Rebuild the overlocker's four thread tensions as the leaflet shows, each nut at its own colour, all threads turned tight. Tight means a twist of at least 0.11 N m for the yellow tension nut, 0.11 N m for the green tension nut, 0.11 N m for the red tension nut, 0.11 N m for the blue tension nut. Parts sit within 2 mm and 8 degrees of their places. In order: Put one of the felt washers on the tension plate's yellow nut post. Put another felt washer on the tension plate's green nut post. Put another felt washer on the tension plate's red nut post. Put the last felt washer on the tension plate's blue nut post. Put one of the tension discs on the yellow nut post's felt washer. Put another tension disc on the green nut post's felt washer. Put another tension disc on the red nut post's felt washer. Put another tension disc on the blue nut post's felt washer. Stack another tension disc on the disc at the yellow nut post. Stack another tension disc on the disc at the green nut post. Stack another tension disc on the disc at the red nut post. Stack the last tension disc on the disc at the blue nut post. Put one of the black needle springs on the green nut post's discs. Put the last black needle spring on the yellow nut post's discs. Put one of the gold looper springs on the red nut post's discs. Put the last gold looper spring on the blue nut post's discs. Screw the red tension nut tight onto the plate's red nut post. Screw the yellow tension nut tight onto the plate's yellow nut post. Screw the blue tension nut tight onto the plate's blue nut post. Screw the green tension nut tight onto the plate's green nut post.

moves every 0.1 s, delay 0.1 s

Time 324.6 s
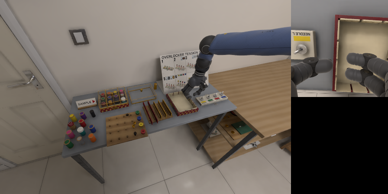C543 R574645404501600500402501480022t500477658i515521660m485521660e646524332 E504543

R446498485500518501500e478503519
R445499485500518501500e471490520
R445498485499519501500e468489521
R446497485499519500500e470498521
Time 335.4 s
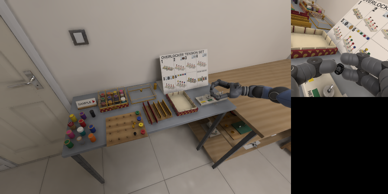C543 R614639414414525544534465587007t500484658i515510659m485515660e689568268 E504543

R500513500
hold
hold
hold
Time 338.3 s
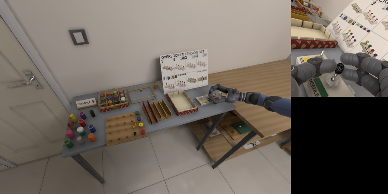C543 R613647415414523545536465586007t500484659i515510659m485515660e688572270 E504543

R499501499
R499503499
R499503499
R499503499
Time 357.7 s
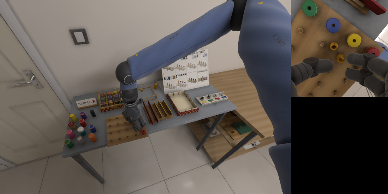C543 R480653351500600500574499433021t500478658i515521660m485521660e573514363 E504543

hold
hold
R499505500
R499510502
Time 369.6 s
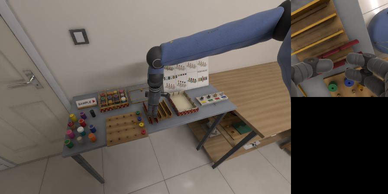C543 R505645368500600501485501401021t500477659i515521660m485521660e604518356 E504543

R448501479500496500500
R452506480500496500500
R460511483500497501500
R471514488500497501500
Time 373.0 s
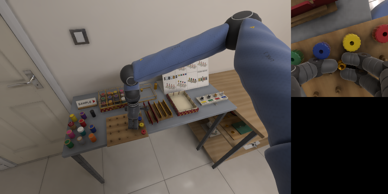C543 R482660359500600500493500400006t500485659i515513660m485513660e580530365 E504543

Rt500502498
R499496499t500503499i500498500m500498499
R499489499
R501478500
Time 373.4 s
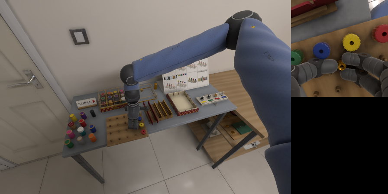C543 R482659359500600500493500400005t500486658i515513660m485512660e580529365 E504543

R505468501500501499500i500497499
R517466506500502499500m500498499e521477491
R533473512500503500500e537479486
R545484518500503500500
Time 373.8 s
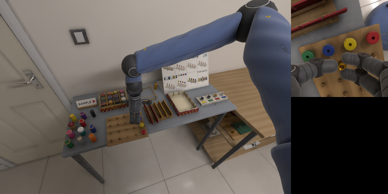C543 R489646362500600501491501400004t500486658i515512660m485512660e589520361 E504543

R550493519500504500500i500498499
R550498520500504500500m500499500
R551500520500503499500e546502483
R550499519500503499500e544499481
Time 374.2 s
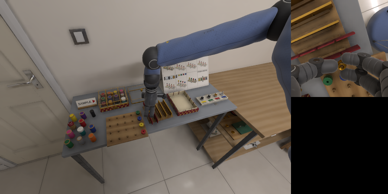C543 R510645370500600501486500401004t500486658i515512660m485512660e609519354 E504543

R550498519500503499500e542500480
R551499519500504499500e541502479
R551499520501504499500e540502478
R551499520501503500500e536504478
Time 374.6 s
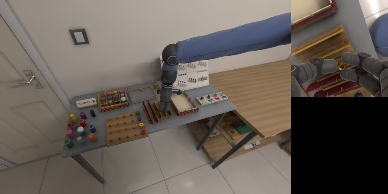C543 R532645379500600501480500402004t500486658i515512660m485512660e627519345 E504543

R550499520500503500500e534503478
R551498520500504499500
R550499519500504499500
R550498519501503499500
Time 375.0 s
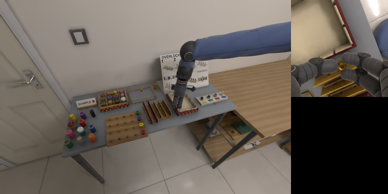C543 R553645387500600500475500403004t500486658i515512660m485512660e640520336 E504543

R551499519501503499500m500498499e526503479
R551499519501503499500e522502481
R550498520500504499500e521503482
R551498520500504499500e518504484
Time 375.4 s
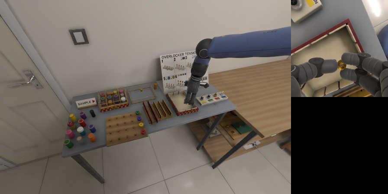C543 R575645396500600500471500404004t500486658i515512660m485512660e650521327 E504543

R551499519500503499500e516503485
R551498520501503499500
R550498519501504499500
R550498519501504500500
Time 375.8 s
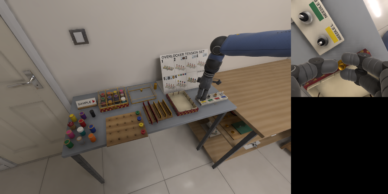C543 R597645405500600500466500406004t500486658i515512660m485512660e656522321 E504543

R550499519501503500500e508503492
R551499520501503499500
R550498520500503499500
R550498519500504499500
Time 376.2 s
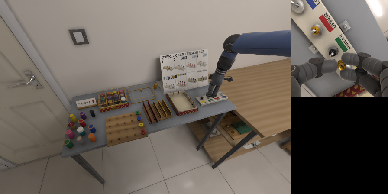C543 R618645413499600500462500408004t500486658i515512660m485512660e659523318 E504543

R551498519501504499500i500497499m500498499
R548499517501504499500
R543499516501503499500e496504506
R533501513501503499500
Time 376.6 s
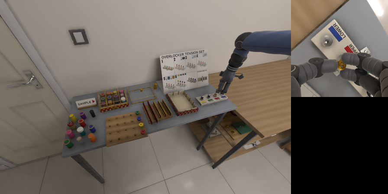C543 R639646421499600500457500410004t500486658i515512660m485512660e659525318 E504543

R521502509
R511503504500502499500
Ri500498499
hold
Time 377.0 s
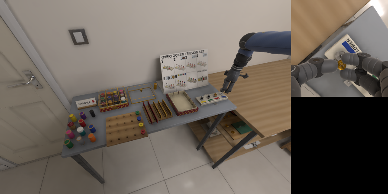C543 R645647424500600500454500411004t500486658i515512660m485512660e658526320 E504543

R499498499501500499500
R499498499
hold
R498498499
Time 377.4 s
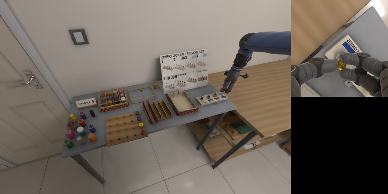C543 R645647424500600501454501411004t500486658i515512660m485512660e659526319 E504543

R498499499
R498500499
R498502499
R498504499
R499505499
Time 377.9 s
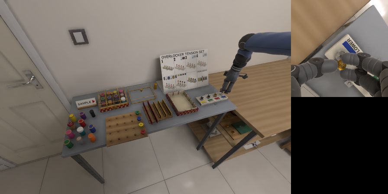C543 R645648424500600501455501411004t500486658i515512660m485512660e659527320 E504543

R499504498
R499504498
R499504499
R499504499
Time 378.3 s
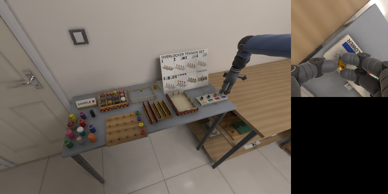C543 R645651424500600501455501411004t500486658i515512660m485512660e659528320 E504543

R499504499
R499504499
R499504499
R499504499
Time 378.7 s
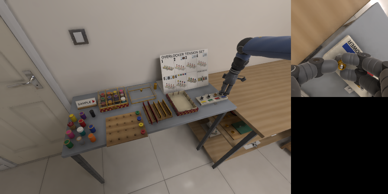C543 R645653424500600501455501411004t500486658i515512660m485512660e659530320 E504543

R499503499
hold
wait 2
Rt500501500i500499499m500499500
Rt500501500i500499500m500499500
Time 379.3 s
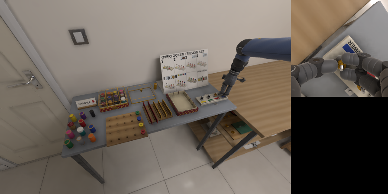C543 R645655424500600501455501411004t500486658i515512660m485512660e659530321 E504543

Rt500498500i500501500m500502500
Rt500497500i500503500m500503500
Rt500496500i500504500m500505500
Rt500493500i500508500m500508500
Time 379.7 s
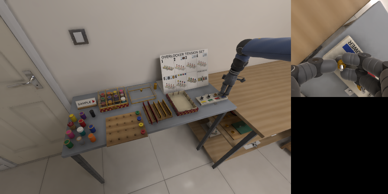C543 R645655424500600501455501411008t500483659i515514660m485514660e659530321 E504543

Rt500495500
hold
hold
hold
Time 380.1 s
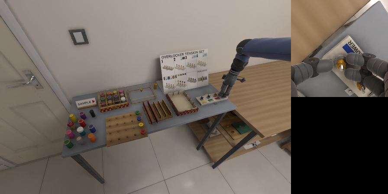C543 R645655424500600501455501411021t500478659i515521660m485521660e659530321 E504543

hold
R499497499
R499493499
R499487499
R494480497500502500500
R485475494500505500500
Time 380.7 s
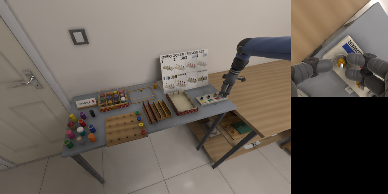C543 R645652424500600501454501411021t500478659i515521660m485521660e659528320 E504543

R472477490500508500500e499491499
R458487485499511500500e499494499
R449495481499512500500e498500502
R446498480499513500500e498503503
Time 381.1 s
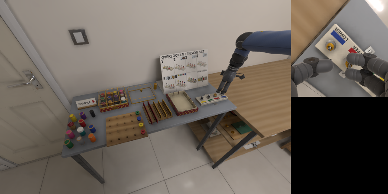C543 R632645419501600501443501418021t500478659i515521660m485521660e660525318 E504543

R446498480500513501500e497504505
R445498480500513501500e495503507
R446499480499513501500
R446499480499513501500
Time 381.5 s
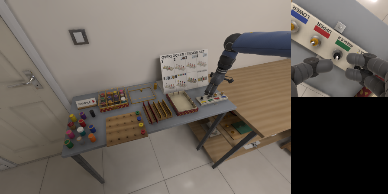C543 R610645411501600501429502430021t500478659i515521660m485521660e658525320 E504543

R445499480499513501500
R446499480499513500500e488503514
R447498480500513501500e485498515
R446498481500513501500e479487517
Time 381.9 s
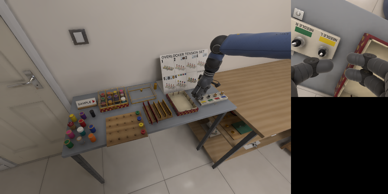C543 R588645403501600501417501445021t500478659i515521660m485521660e653525325 E504543

R446498480499513501500e478488518
R445498480499513501500e478495519
R447499480499513501500
R447499480500513500500
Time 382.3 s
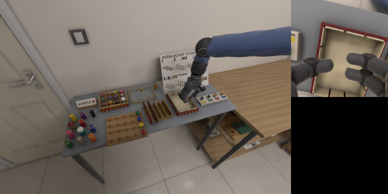C543 R566645395501600500408501462021t500478659i515521660m485521660e644522333 E504543

R447499480500513500500
R446498480500513501500e473503521
R446499480499513501500e468499522
R445499480499513501500e461488522
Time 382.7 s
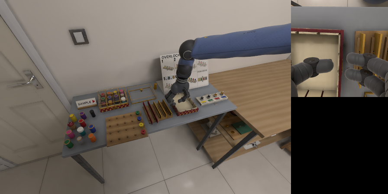C543 R544645387501600501402501480021t500478659i515521660m485521660e631522343 E504543

R446499480499513500500e461487521
R447498480500513500500e463495520
R447498480500513501500e465504519
R447499480500513501500e463506519
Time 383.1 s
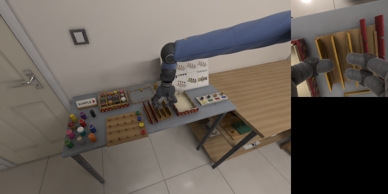C543 R522645379501600500400501499021t500478659i515521660m485521660e614518352 E504543

R447499480499513501500e460508519
R446499480499513500500e458508519
R446499480500513500500e457507517
R446498480500513501500e455503514
